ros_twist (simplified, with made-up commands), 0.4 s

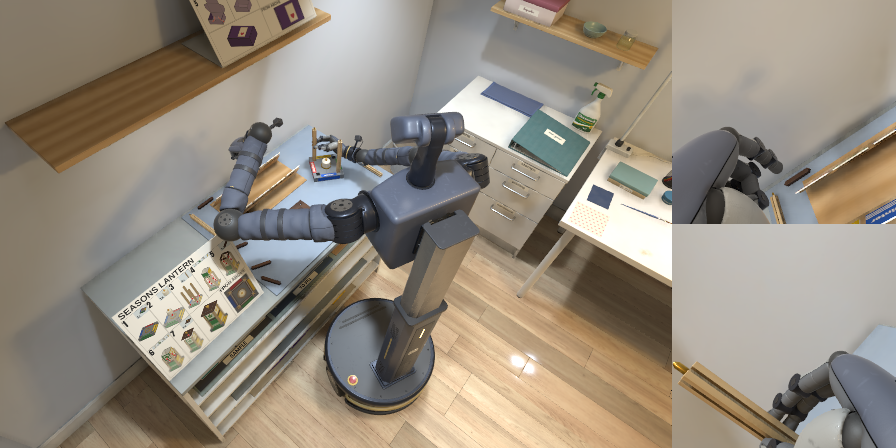R 729 -3 122, 25 97 -3, 97 -25 2, 10, tips 18 34 124, 24 58 125, 6 58 126, -10 43 56, -22 42 51. L 560 350 319, 0 0 -100, -91 -42 0, 54, tips 15 1 124, 15 -94 125, 6 -43 75, -10 -40 66, -21 -39 60. Base. Camera -554 613 1415, 52 -31 -79, -46 -89 4

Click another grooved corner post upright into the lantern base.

right_twist: {linear: {x: 0.001, y: -0.001, z: 0.013}, angular: {x: 0.00, y: 0.00, z: 0.00}}
right_gripper: {position: 0.000}
right_thumb: {thumb_x: -0.003, thumb_y: -0.031, thumb_z: 0.016}
right_index: {index_x: 0.002, index_y: 0.016, index_z: 0.005}
right_middle: {middle_x: 0.001, middle_y: 0.017, middle_z: 0.012}
right_ring: {ring_x: 0.000, ring_y: 0.000, ring_z: 0.000}
right_little: {little_x: 0.000, little_y: 0.000, little_z: 0.000}
left_twist: {linear: {x: 0.000, y: 0.000, z: 0.000}, angular: {x: 0.00, y: 0.00, z: 0.00}}
left_gripper: {position: 0.054}
left_thumb: {thumb_x: 0.000, thumb_y: 0.000, thumb_z: 0.000}
left_index: {index_x: 0.000, index_y: 0.000, index_z: 0.000}
left_middle: {middle_x: 0.000, middle_y: 0.000, middle_z: 0.000}
left_ring: {ring_x: 0.000, ring_y: 0.000, ring_z: 0.000}
left_little: {little_x: 0.000, little_y: 0.000, little_z: 0.000}
cmd_vel: {linear: {x: 0.000, y: 0.000}, angular: {z: 0.000}}
